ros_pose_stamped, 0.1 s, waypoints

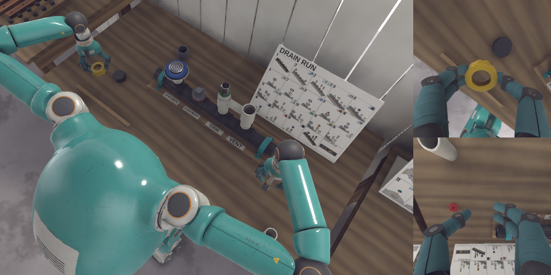R 363 -359 164, 1 1 -100, -4 100 1, 40, tips 0 -29 145, 12 28 147, -12 28 147. L 346 479 129, 1 0 -100, 70 -72 0, 46, tips 0 31 145, 12 -31 146, -12 -33 146. Base. Camera -20 -382 1101, 36 28 -89, 62 -78 1
right_pose: {position: {x: 0.3628, y: -0.3594, z: 0.1640}, orientation: {x: -0.020, y: 1.000, z: 0.003, w: 0.005}}
right_gripper: {position: 0.0397}
right_thumb: {thumb_x: 0.0000, thumb_y: -0.0286, thumb_z: 0.1454}
right_index: {index_x: 0.0115, index_y: 0.0281, index_z: 0.1466}
right_middle: {middle_x: -0.0115, middle_y: 0.0282, middle_z: 0.1469}
left_pose: {position: {x: 0.3462, y: 0.4791, z: 0.1286}, orientation: {x: -0.927, y: -0.375, z: -0.003, w: 0.001}}
left_gripper: {position: 0.0461}
left_thumb: {thumb_x: 0.0000, thumb_y: 0.0315, thumb_z: 0.1449}
left_index: {index_x: 0.0115, index_y: -0.0309, index_z: 0.1462}
left_middle: {middle_x: -0.0115, middle_y: -0.0326, middle_z: 0.1465}
base: {forward: 0.0000, left: 0.0000, turn_left: 0.000}

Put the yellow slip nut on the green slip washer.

right_pose: {position: {x: 0.3636, y: -0.3586, z: 0.1643}, orientation: {x: -0.020, y: 1.000, z: 0.003, w: 0.005}}
right_gripper: {position: 0.0409}
right_thumb: {thumb_x: 0.0000, thumb_y: -0.0288, thumb_z: 0.1453}
right_index: {index_x: 0.0115, index_y: 0.0279, index_z: 0.1465}
right_middle: {middle_x: -0.0115, middle_y: 0.0286, middle_z: 0.1469}
left_pose: {position: {x: 0.3682, y: 0.4271, z: 0.1487}, orientation: {x: -0.880, y: -0.474, z: -0.001, w: -0.002}}
left_gripper: {position: 0.0318}
left_thumb: {thumb_x: 0.0000, thumb_y: 0.0053, thumb_z: 0.1358}
left_index: {index_x: 0.0115, index_y: -0.0101, index_z: 0.1404}
left_middle: {middle_x: -0.0115, middle_y: -0.0098, middle_z: 0.1398}
base: {forward: 0.0006, left: -0.0002, turn_left: 0.000}
